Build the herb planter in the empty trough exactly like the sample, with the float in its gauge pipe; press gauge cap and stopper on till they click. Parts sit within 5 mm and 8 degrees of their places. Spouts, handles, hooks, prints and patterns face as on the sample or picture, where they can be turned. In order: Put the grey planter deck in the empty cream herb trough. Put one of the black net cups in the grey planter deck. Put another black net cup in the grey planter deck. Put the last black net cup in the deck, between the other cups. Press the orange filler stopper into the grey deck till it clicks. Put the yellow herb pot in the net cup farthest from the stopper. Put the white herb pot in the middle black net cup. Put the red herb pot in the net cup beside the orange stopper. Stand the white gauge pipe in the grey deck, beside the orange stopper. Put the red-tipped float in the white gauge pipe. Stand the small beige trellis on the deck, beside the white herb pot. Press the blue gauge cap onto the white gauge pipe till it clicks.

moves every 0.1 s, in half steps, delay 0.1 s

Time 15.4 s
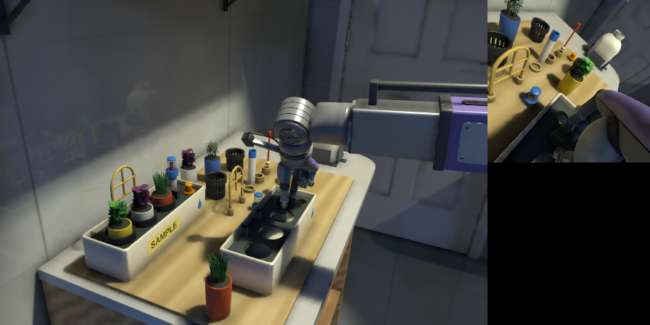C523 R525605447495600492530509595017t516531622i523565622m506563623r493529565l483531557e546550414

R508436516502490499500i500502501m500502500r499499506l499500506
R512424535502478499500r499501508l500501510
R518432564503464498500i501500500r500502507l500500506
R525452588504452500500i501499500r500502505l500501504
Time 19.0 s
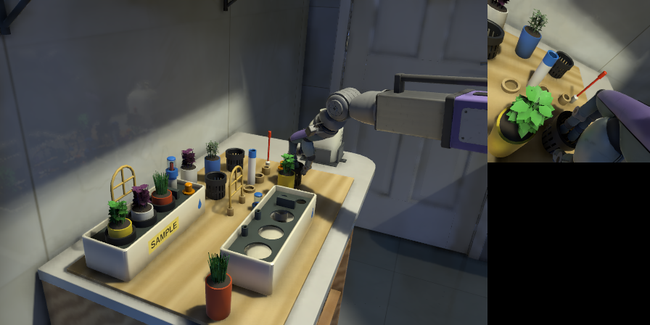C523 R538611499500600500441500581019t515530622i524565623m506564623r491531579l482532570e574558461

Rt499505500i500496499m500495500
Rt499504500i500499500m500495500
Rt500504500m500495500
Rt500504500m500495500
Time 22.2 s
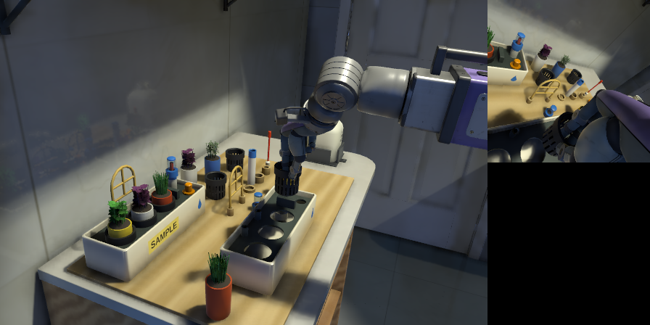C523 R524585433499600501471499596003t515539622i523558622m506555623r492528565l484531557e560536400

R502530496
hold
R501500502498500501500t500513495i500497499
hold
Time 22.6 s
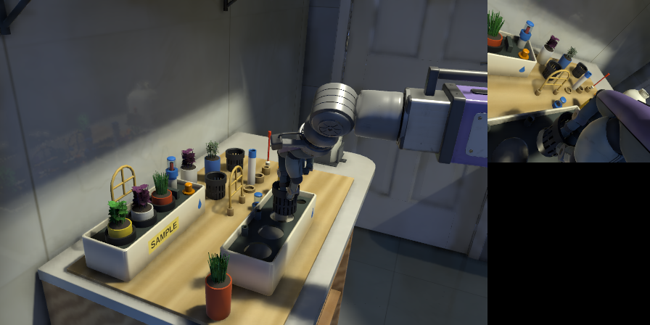C523 R523593430500600501472499596003t515539622i523558622m506555623r492528565l484531557e559542398

hold
R500508500503500501500
R497522499
R497538499504500502500
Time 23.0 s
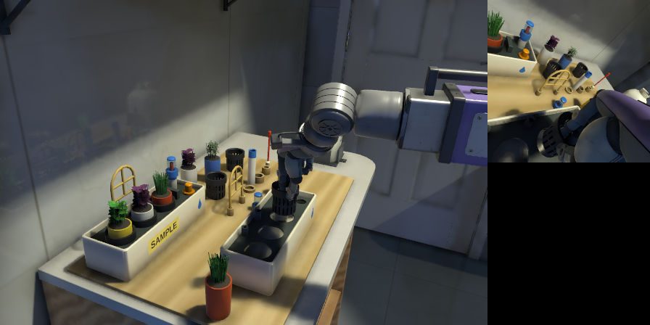C523 R523594430499600501472499596003t515539622i523558622m506555623r492528565l484531557e559544397

R500546500
R503548501
R503542501
R503530501
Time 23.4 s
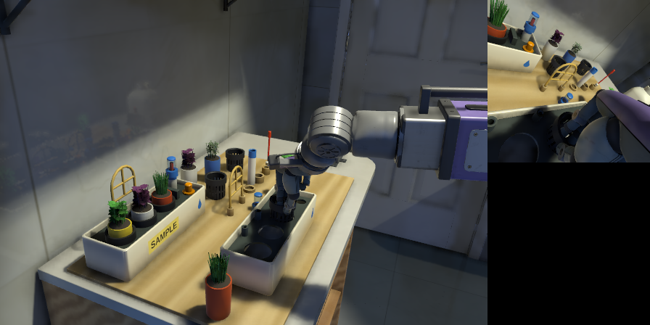C523 R522602430499600502472497596003t515539622i523558622m506555623r492528565l484531557e559550397

R503520501
hold
hold
R503500501
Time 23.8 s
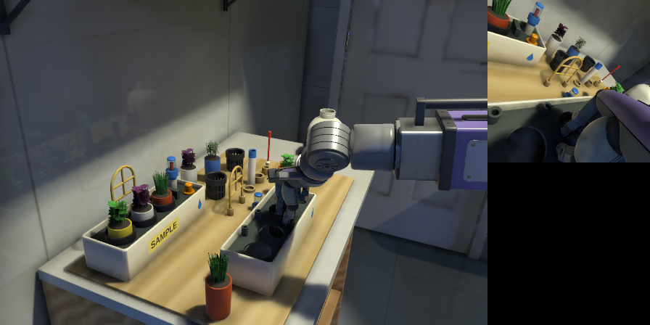C523 R522607430498600502472497596003t515539622i523558622m506555623r492528565l484531557e559554397

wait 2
R501498502t500506498i500499500m500496499r500500499l500499500
Rt500499500i500499500m500499500r500500501l501500500
Ri500501500m500501500r499500500l500501500
R503498501r500500499l500501500
Rt500500499i500502500m500501499r500500499
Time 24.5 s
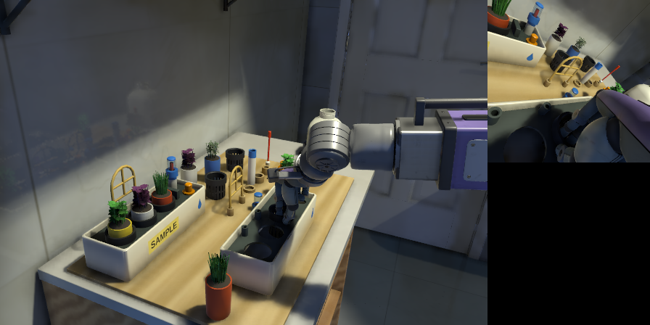C523 R522607430499600502472497596006t515537622i523559622m506557623r492528566l483532556e559554397

Rt500499499m500501499
R503496501t500495500i500506501m500505500r500500501l500500501
R503492501t500493501i500507501m500508500r500500504l499500505
R503476501i500505500r500502509l499500507
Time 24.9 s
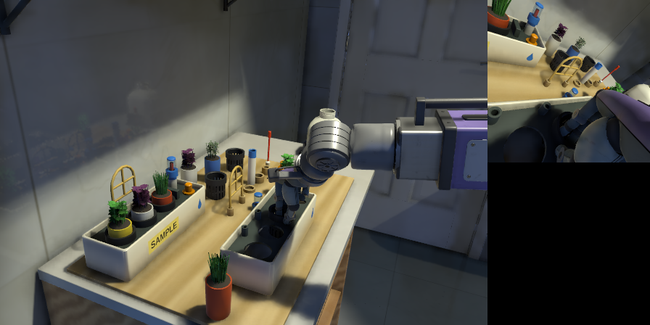C523 R522606430499600502472497596012t515534622i523563623m506560623r492528566l483532557e559554397

R500460504t500497500i501501500m500503500l500500510
R496442524500498500500i501499500r499502507l500501507
R490434546499494498500r499501504l500501506
R483442576500486500500i500499500r499501503l499501502
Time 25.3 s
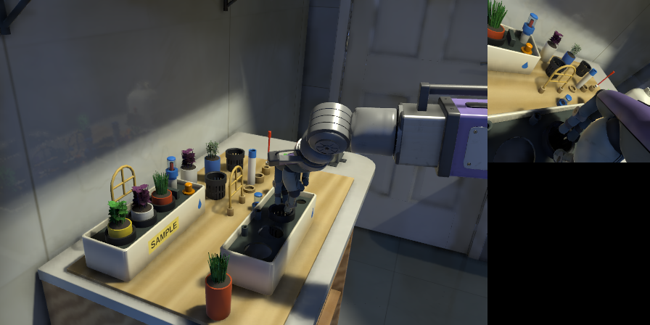C523 R521596435499600502471498596019t515530622i524565623m506564623r491531576l482532567e558545401

R477462593500480500500l500500502
R474482604500476500500
R473492607500474500500
R474496609500474500500l500500502
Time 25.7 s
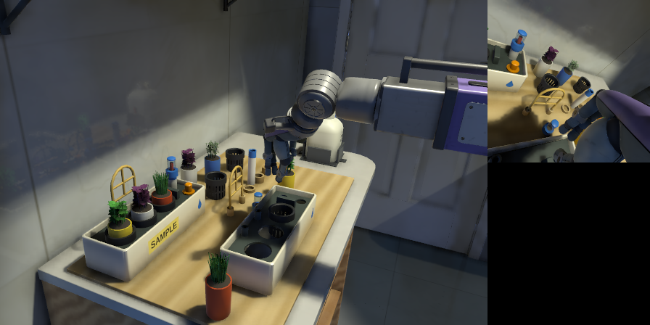C523 R516591454500600501456499590019t515530622i524565623m506564623r491531578l482532569e555541419

R474498609501474502500
R474500609501474502500
R474500609500474500500
R474498609500474500500
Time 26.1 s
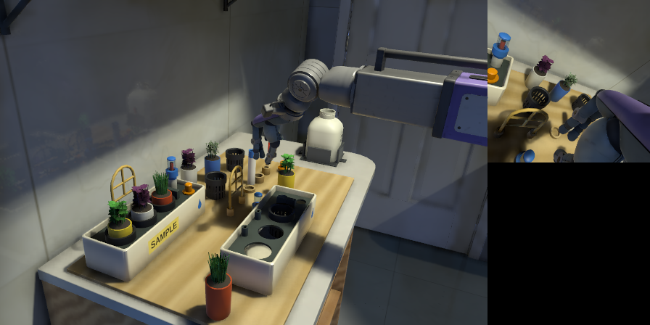C523 R511591473500600501443499582019t515530622i524565623m506564623r491531579l482532570e552541435

R474498609500474500500
R475498606501474502500
R473500607501474502500
R475502606500474500500
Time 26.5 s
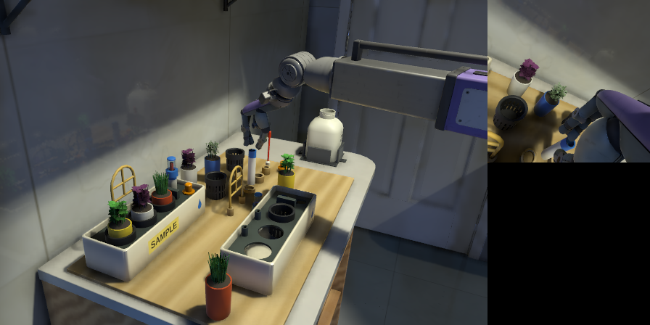C523 R506591494500600500429500570019t515530622i524565623m506564623r491531579l482532570e548541459

R475506606500476500500
R477520598500480500500
R481534584501484502500
R487542557
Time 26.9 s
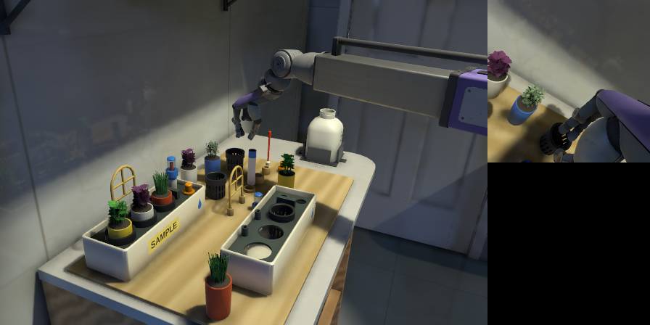C523 R500594515501600500418501558019t515530622i524565623m506564623r491531579l482532570e543542482

R496538528501496502500
R500524507
hold
hold
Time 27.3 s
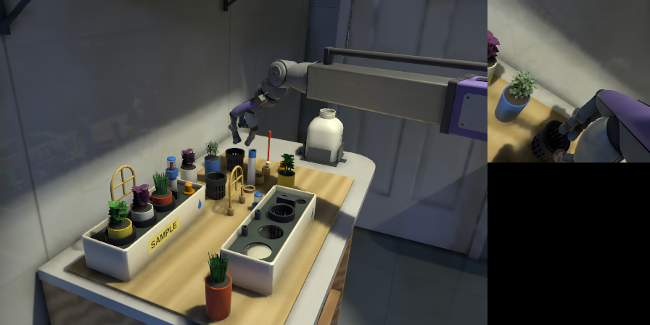C523 R499601521500600500417500555019t515530622i524565623m506564623r491531579l482532570e542549490

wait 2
R501518497m500501500
R501538497
R502546499
R502538499
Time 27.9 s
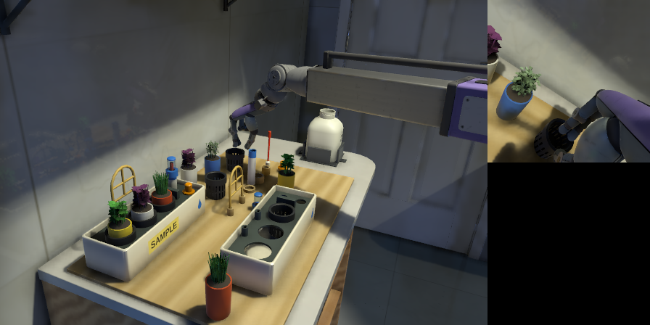C523 R499604520500600500417500555019t515530622i524565623m506565623r491531579l482532570e542552490

R502524499
R502514499
R502506499
hold
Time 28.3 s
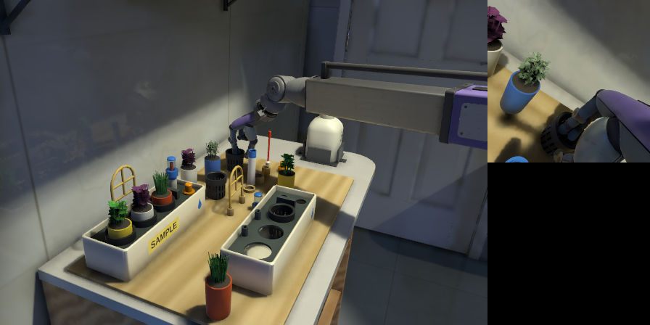C523 R499610520500600500417500555020t515530622i524565623m506565623r491531579l482532570e542558490

hold
hold
R503498501t500503500i500495499m500496500
Rt500505500i500493499m500495500
R504498500i500495499m500495500
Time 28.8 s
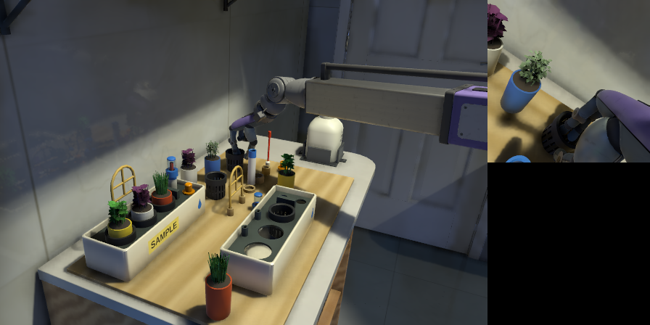C523 R499611520500600500417500555014t515533622i524560622m506562623r491531579l482532570e542558490

Rt500504500m500495500
Rt500503500i500497499m500495500
Rt500503500i500495499m500494500
Rt500502500m500494500
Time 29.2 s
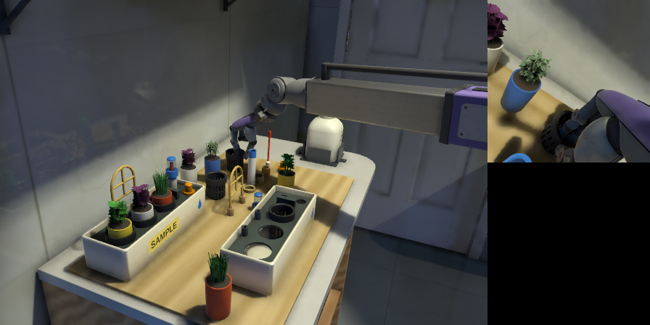C523 R499611520500600500417500555006t515536622i524557622m507557623r491531579l482532570e542558490

Rt501502499i499502501m500499499
Rt501509496i499501500m499498498r501499497l501500499
Rt502514494i499498499m499497496r501499496l501499496
R502488499t501512495i499494498m499495497l502499496
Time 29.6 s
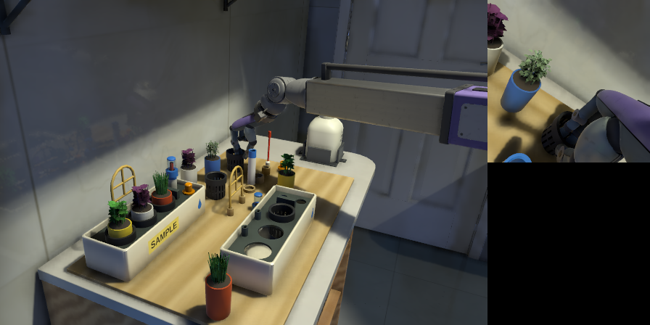C523 R499611520500600500417500555004t515538621i523558622m506556623r492531577l483532568e542558490

R502470499t501510496m500494497r500499496l501499496
R502442496500498500500r500499496l501499496
R503416493500494500500r500499496l501499496
R504400484500488500500r500499496l501500496
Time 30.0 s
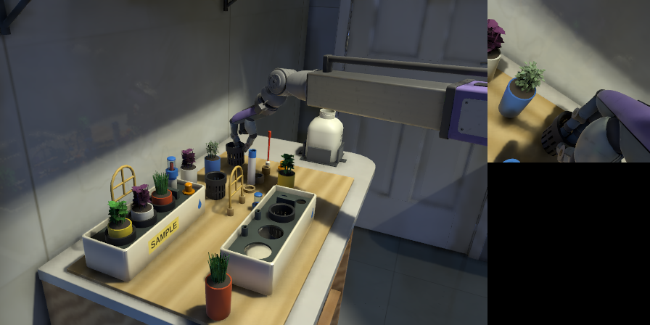C523 R499604520500600500416500555003t515538621i523558622m507556622r492530573l483531563e542554490

R505394469500478500500r500499496l501500497
R508402451498472501500
R510414431498468501500r500499496l500500498
R513434413500468500500
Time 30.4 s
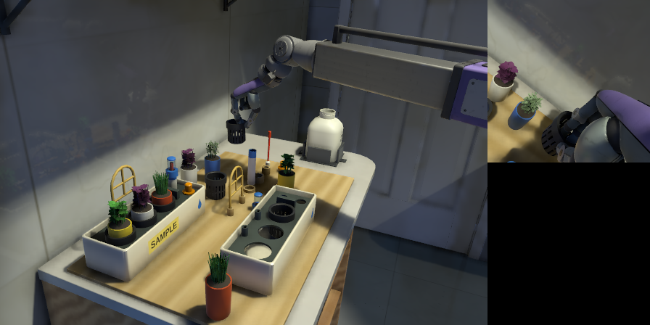C523 R500584513500600500409500541003t515538621i523558622m507556622r492529569l484530560e544537487

R515456397500466500500t500509497r500499496l500500498
R517478389499466498500
R516490387497466499500
R515498386498466501500
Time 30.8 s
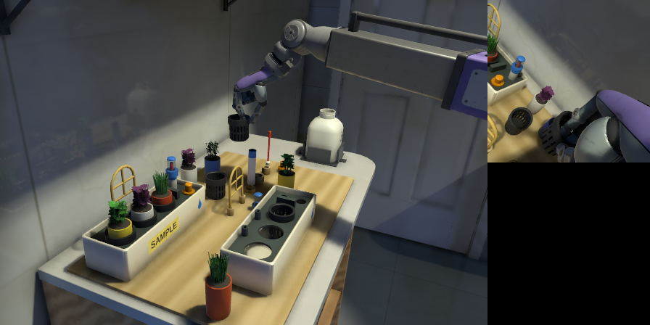C523 R503576493500600501402500520003t515538621i523557622m507556622r492528566l484530557e548528475

R517500385498466501500i499495499m499495498r500501498l500501500
R517500385500466500500
R517500385499466498500
R517500385497466499500t501511496i499494498m500494498r499501498
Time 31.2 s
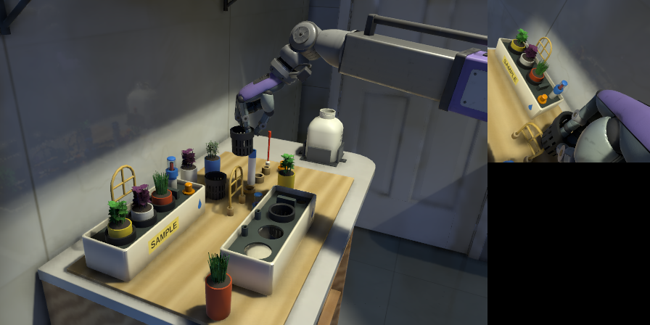C523 R505576470500600501400500496003t515538621i523557622m506556622r492528565l483531556e552528460

R518500386497466499500
R515500386498466501500
R516500387500466500500
R515500386497466499500
